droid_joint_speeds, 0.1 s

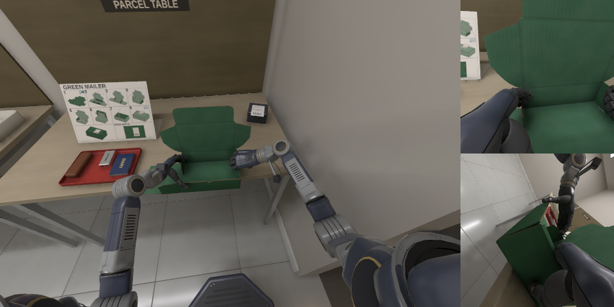R joints 32 38 -46 68 77 -70 -101, 575 -95 848, 44 24 -87, -13 97 21, 4, tips 16 40 122, 20 58 124, 4 58 123, -12 59 122, -27 61 109. L joints 43 15 -42 98 39 -60 16, 540 129 890, 15 -62 -77, -99 -12 -10, 96, tips 15 25 116, 21 -118 117, 4 -117 119, -15 -119 114, -29 -115 94. Torso joints 588. Base. Head -6 47. Camera 111 -8 1448, 68 -8 -73, -11 -99 0

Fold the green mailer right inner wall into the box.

[-0.05, 0.00, 0.14, -0.24, 0.33, -0.08, -0.28, 1.00, 0.000, 0.000, 0.000, -0.002, 0.004, 0.009, 0.000, 0.000, 0.000, 0.000, 0.000, 0.000, 0.000, 0.000, 0.000, 0.00, 0.00, 0.00, -0.01, 0.00, 0.00, 0.00, 0.00, 0.000, 0.000, 0.000, 0.000, 0.000, 0.000, 0.000, 0.000, 0.000, 0.000, 0.000, 0.000, 0.000, 0.000, 0.000, 0.000, 0.000, 0.000, 0.00, 0.00, 0.00]
